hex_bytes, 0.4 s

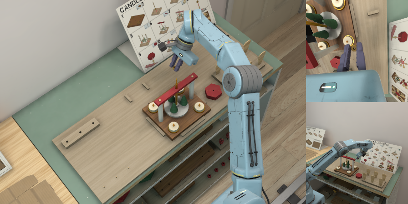R 22 1255 978, -38 87 -31, -64 -1 77, 15. Base. Camera 1400, -4 84 54, 100 5 0

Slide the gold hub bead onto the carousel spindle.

BBB55657A800800800DD4800800800
